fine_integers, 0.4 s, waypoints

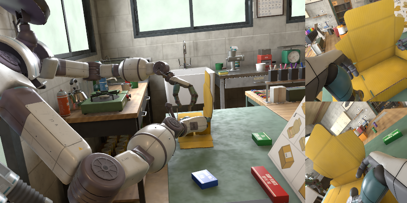R 784 33 883, 24 93 -26, 96 -27 -5, 19, tips 28 29 133, 29 81 133, 9 54 92. L 824 276 910, -4 -29 -95, -92 38 -8, 43, tips 22 -27 153, 30 -90 155, 6 -90 154. Base. Camera 388 -1119 1280, 17 96 -23, 98 -20 -9
78419,3266,88335,-16340,-11973,-12008,1853,2834,2856,13327,2858,8096,13349,861,5402,9152,82391,27635,91040,16145,-24406,3367,4281,2183,-2691,15281,2984,-8984,15469,604,-9041,15405,0,0,0

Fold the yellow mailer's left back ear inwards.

78932,2885,86157,-16314,-11546,-11764,2100,2466,2891,13361,2523,8675,13457,861,5405,9177,86130,30954,90040,14402,-24726,6933,4597,2093,-2435,15368,2984,-9130,15498,604,-9124,15488,-21,59,4
